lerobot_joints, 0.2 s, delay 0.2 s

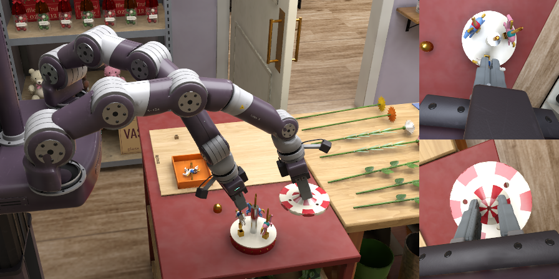R joints -6 64 12 47 -8 36 -163, 689 -141 224, 35 -4 -93, -10 -100 1, 28. L joints -37 57 24 63 -40 27 88, 527 -84 151, 36 9 -93, 26 -96 1, 4. Torso joints 939. Base. Camera 253 -1186 1093, 14 83 -54, 99 -16 1
{"right_j1.pos": -6.0, "right_j2.pos": 64.0, "right_j3.pos": 12.3, "right_j4.pos": 47.4, "right_j5.pos": -7.5, "right_j6.pos": 36.0, "right_j7.pos": -163.2, "right_grip.pos": 30, "left_j1.pos": -37.3, "left_j2.pos": 56.9, "left_j3.pos": 24.3, "left_j4.pos": 63.3, "left_j5.pos": -40.2, "left_j6.pos": 26.9, "left_j7.pos": 87.6, "left_grip.pos": 5, "t1.pos": 938.9, "forward.pos": 0.0, "left.pos": 0.0, "turn_left.pos": 0.0}

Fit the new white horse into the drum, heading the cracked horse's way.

{"right_j1.pos": -6.0, "right_j2.pos": 64.0, "right_j3.pos": 12.3, "right_j4.pos": 47.4, "right_j5.pos": -7.5, "right_j6.pos": 36.0, "right_j7.pos": -163.2, "right_grip.pos": 20, "left_j1.pos": -37.2, "left_j2.pos": 58.1, "left_j3.pos": 24.1, "left_j4.pos": 62.3, "left_j5.pos": -40.2, "left_j6.pos": 26.9, "left_j7.pos": 87.5, "left_grip.pos": 0, "t1.pos": 938.9, "forward.pos": 0.0, "left.pos": 0.0, "turn_left.pos": 0.0}
